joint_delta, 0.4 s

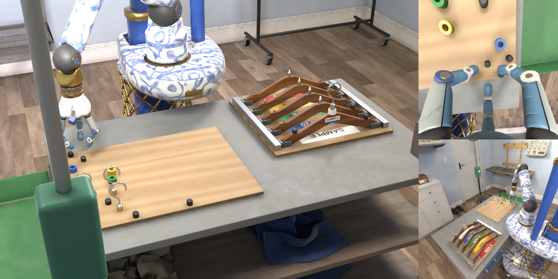R joints 43 41 -6 98 6 41 79, 390 -358 80, 0 0 -100, -65 -76 0, 39, tips 0 -28 146, 24 14 146, -24 14 146. Torso joints 480. Base. Camera 1868 -476 921, -82 28 -51, 33 94 -2

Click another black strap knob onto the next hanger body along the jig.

R500530502503506467497491t500504500i496498500m504498500 B500500500
